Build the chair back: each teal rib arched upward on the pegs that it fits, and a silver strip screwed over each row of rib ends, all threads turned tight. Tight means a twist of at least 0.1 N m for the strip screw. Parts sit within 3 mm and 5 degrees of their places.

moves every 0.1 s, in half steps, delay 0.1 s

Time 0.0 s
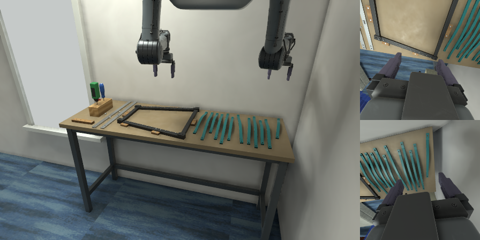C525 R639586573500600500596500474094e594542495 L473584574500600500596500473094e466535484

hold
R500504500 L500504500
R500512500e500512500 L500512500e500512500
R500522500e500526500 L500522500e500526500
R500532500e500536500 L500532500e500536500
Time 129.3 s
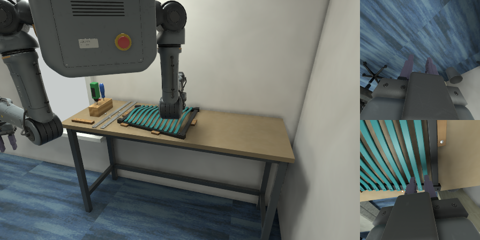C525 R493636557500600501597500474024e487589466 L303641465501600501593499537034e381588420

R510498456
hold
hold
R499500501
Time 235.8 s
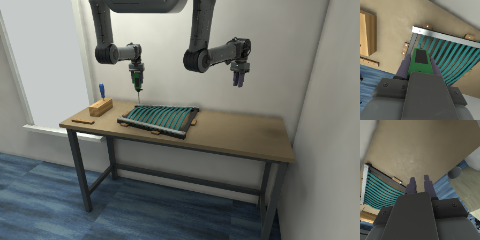C525 R577592557500600500560500420024e515544492 L425608623500600501600500494046e406546537

L557498415500512500500
L555500414500512500500
L552500414500512500500
L551498412499512499500
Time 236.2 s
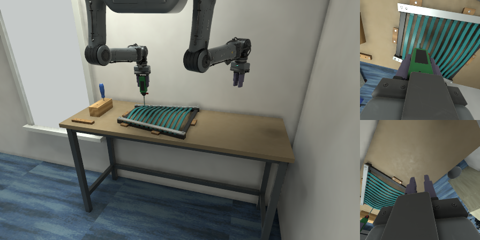C525 R577592557500600500560500420024e515544492 L438608604500600501599500485046e399544524

L553498411499514499500
L553500411500514500500
L550500411500512500500
L547498411500512500500
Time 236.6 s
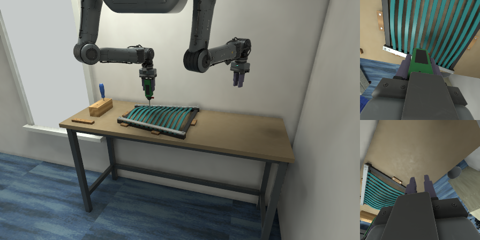C525 R577592557500600500560500420024e515544492 L449608583500600501597500475046e389542519

L544498408499512499500
L540500410499510499500
L534504418499508501500
L527506436500506500500
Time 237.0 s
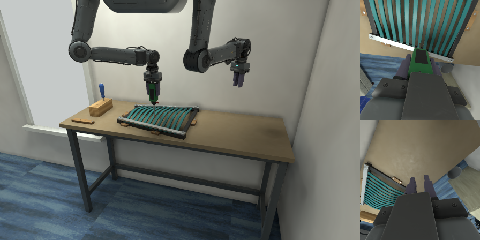C525 R577592557500600500560500420024e515544492 L459608563500600500594500467046e379540523

L516504468500504500500
L506502489
hold
hold
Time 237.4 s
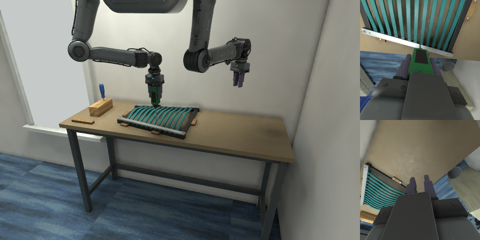C525 R577592557500600500560500420024e515544492 L461609556500600500593500464046e377540528

B500500499
B499497492
B497493479
B494488465
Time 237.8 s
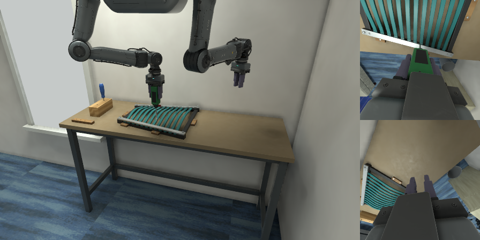C525 R579592555500600500558500419024e515544491 L462609556500600501593501463046e378540529

B492484452
B491480442
B490478435
B489477431
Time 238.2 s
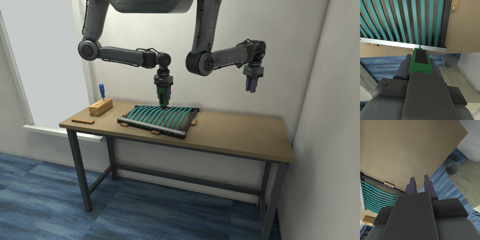C525 R591592530500600500545500411024e517544479 L476609549500600501586501449046e387540535

B488476429
B489477432
B490479438
B491482447
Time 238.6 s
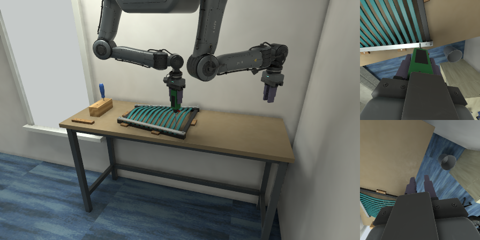C525 R600592494500600500524500403024e517544460 L493609537500600501573500432046e402540543

B493486458
B496491471
B498496485
hold
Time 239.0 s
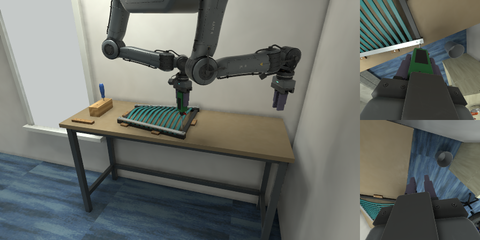C525 R602592474500600500513500401024e515544449 L500609530500600501564500423046e413540546

hold
hold
hold
hold
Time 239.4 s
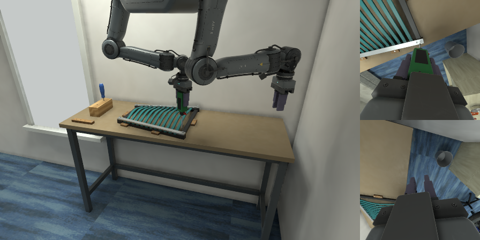C525 R602592474500600500513500401024e515544448 L500609530500600501564500423046e413540546

L500500500
L504512499
L508524497
L507522499
L501514501
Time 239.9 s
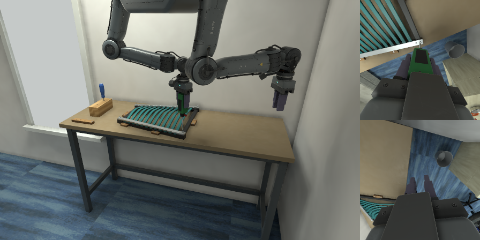C525 R602592474500600500513500401024e515544448 L501612529500600500564500423046e414541545

L500510500
hold
hold
hold
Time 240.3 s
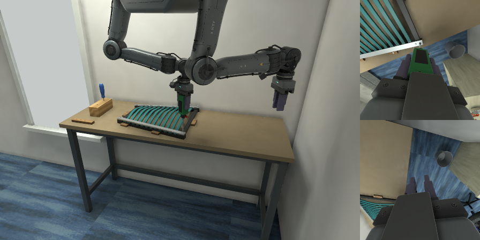C525 R602592474500600500513500401024e515544448 L501613530499600501565501424046e415541544

hold
hold
hold
hold
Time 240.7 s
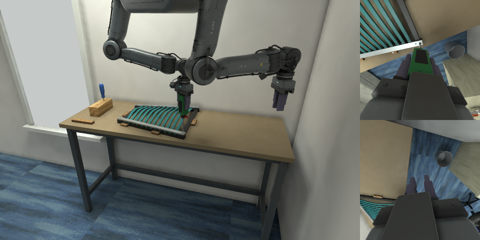C525 R602592474500600500513500401024e515544448 L501613529500600501564501424046e415541545

hold
hold
hold
hold
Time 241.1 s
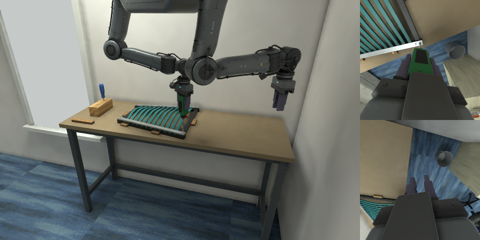C525 R602592474500600500513500401024e515544448 L501614530500600501564501423046e415541545

hold
L499508499
hold
hold
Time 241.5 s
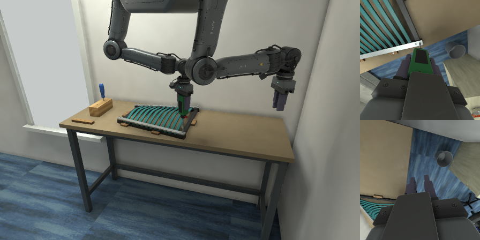C525 R602592474500600500513500401024e515544448 L501614530499600500564501423046e415541544

L499508501
hold
L499510499
hold
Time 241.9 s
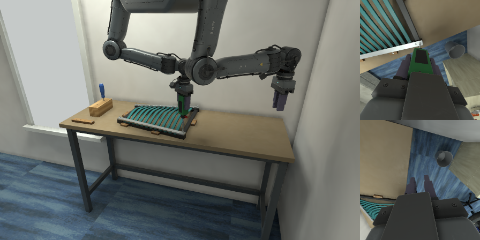C525 R602592474500600500513500401024e515544448 L501614530500600501565501424046e415541544

hold
hold
L497510497
hold
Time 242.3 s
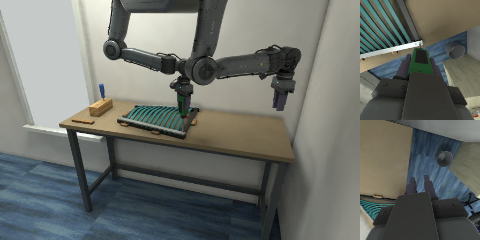C525 R602592474500600500513500401024e515544448 L501614530500600502564501423046e415541545

L497510497
hold
hold
L499510499
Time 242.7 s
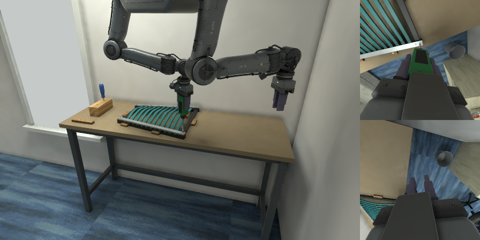C525 R602592474500600500513500401024e515544448 L501614530500600501564501423046e415541544

hold
L497510497
hold
L497510497
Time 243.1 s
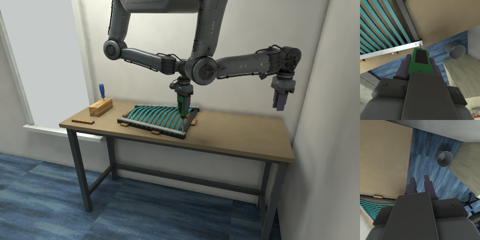C525 R602592474500600500513500401024e515544448 L501614530500600500564501423046e415541543

hold
hold
L499510499
hold
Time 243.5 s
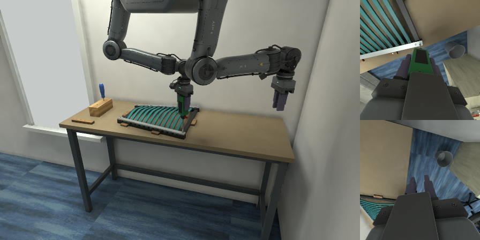C525 R602592474500600500513500401024e515544448 L501615530500600501565501424046e415541544

L499512499
hold
hold
hold
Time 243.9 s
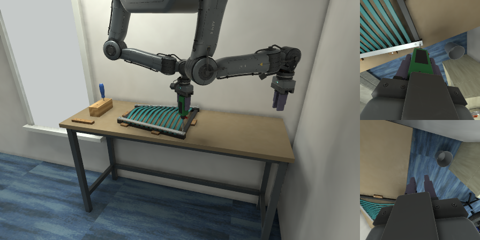C525 R602592474500600500513500401024e515544448 L501615530499600501565501424046e415541544

hold
L497506500499502499500
L497500497499500499500
L497498497500496500500
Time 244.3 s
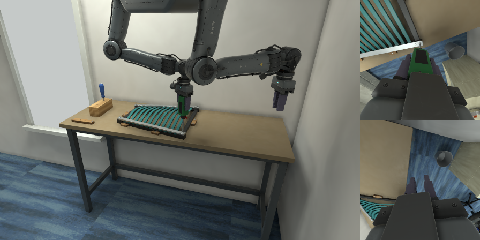C525 R602592474500600500513500401024e515544448 L501615530500600501566501425046e415541544

L499496499500494500500
L499492499
L500486503
L506472517499498501500
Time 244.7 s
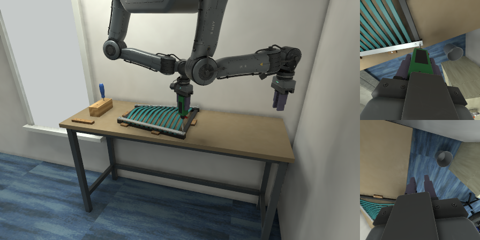C525 R602592474500600500513500401024e515544448 L501614530500600501568501427046e414541545

L513460538500496500500
L518470564500494500500
L524490586500492500500
L525498596500490500500
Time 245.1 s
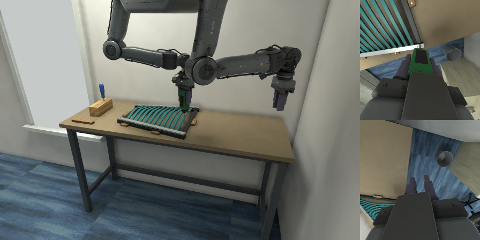C525 R602592474500600500513500401024e515544448 L503608538500600501570501429046e415541543

L525500596500488500500
L525498596500488500500
L527498598501488499500
L527498598503488500500
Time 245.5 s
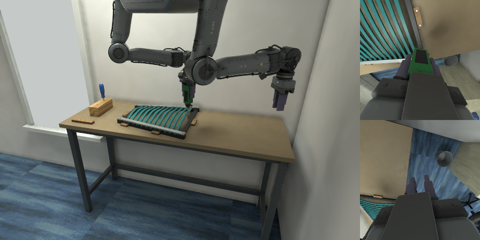C525 R602592474500600500513500401024e515544448 L509608559500600499576500435046e423543535

L525498596501488501500
L527498598500488500500
L527498598501486499500
L525498596501486499500
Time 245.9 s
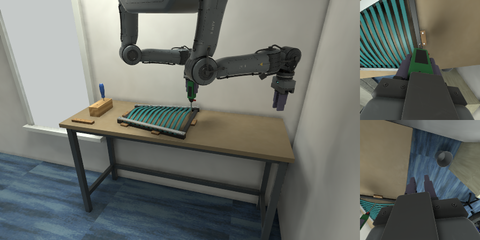C525 R602592474500600500513500401024e515544448 L515608581500600500582500442046e437545537

L525496596500488500500
L527496598500488500500
L527496598501488499500
L525498596503490500500
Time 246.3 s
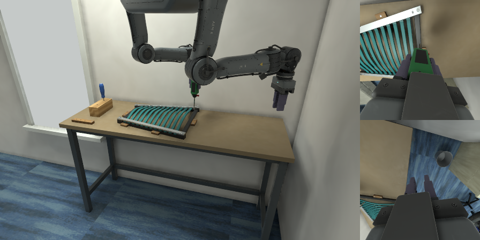C525 R602592474500600500513500401024e515544448 L521608603500600499587500451046e451545546

L525498593501490501500
L524496589500490500500
L521498578500492500500
L511502545
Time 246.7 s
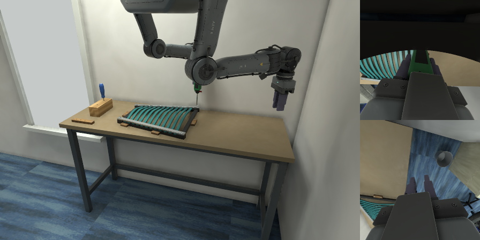C525 R602592474500600500513500401024e515544448 L527608623500600500591500458046e464540560

L503504517
L500502506
L503498506
hold
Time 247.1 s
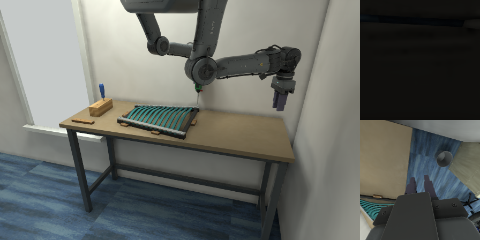C525 R602592474500600500513500401024e515544448 L528609629500600501592500460046e467538563

hold
L503512508
L504524510
L503526508
L500518508
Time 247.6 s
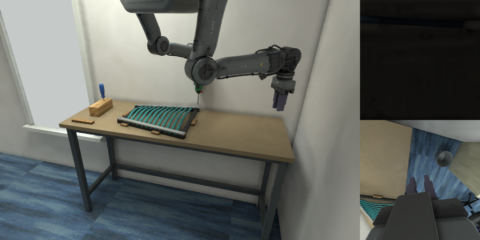C525 R602592474500600500513500401024e515544448 L529612629500600503592501460046e468538564

hold
L499512507
hold
hold
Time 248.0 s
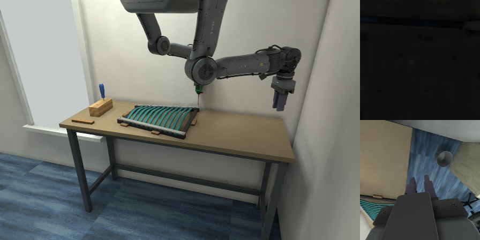C525 R602592474500600500513500401024e515544448 L529613629501600502592500461046e468538564

hold
hold
hold
hold
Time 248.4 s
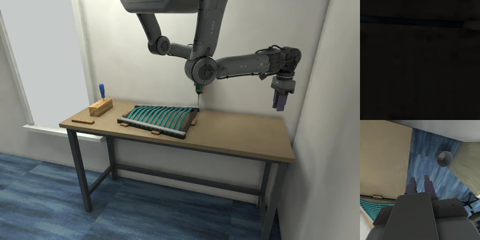C525 R602592474500600500513500401024e515544448 L529613629501600502592500461046e468538564

hold
hold
hold
L501502507
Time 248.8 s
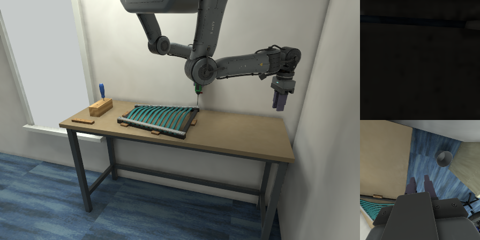C525 R601592474500600500513500401024e515544448 L528613629498600503592503460046e468538565

L501496504
L499502504492500500500
L500508506
L499510507
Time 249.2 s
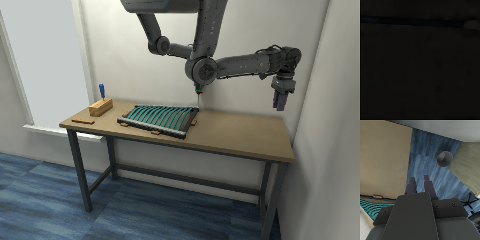C525 R602592474500600500513500401024e515544448 L529613629500600502592501460046e468538564

hold
hold
hold
hold
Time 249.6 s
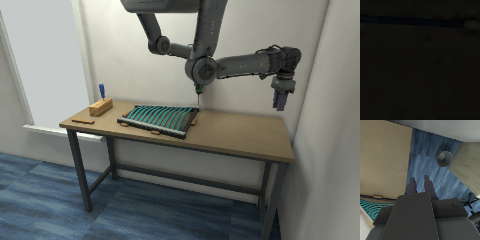C525 R602592474500600500513500401024e515544448 L529613629500600502592500460046e468538564

hold
hold
hold
hold
